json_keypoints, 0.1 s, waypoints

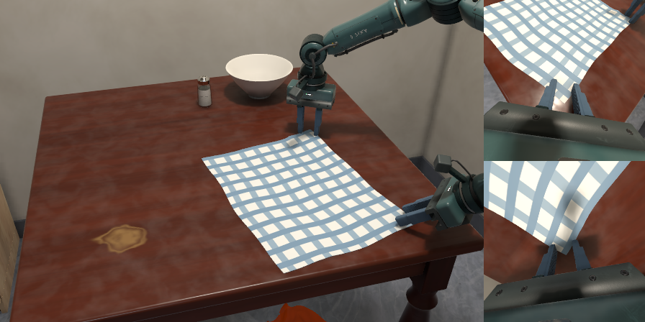R 381 -647 13, 0 2 -100, 84 -55 -1, 30. L 314 -279 17, 50 -55 -67, -74 -67 0, 30. Camera 806 380 664, -20 -80 -56, -97 24 -1
{"right": {"points": [380.7, -649.6, 133.4, 359.9, -633.3, 13.7, 402.0, -660.9, 13.2]}, "left": {"points": [254.1, -213.3, 97.8, 295.5, -295.9, 17.3, 332.4, -262.5, 17.4]}}

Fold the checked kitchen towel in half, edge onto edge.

{"right": {"points": [380.1, -649.3, 131.0, 359.6, -633.3, 11.2, 401.8, -660.9, 10.9]}, "left": {"points": [256.2, -214.8, 95.9, 296.3, -297.4, 14.8, 333.8, -264.5, 15.1]}}
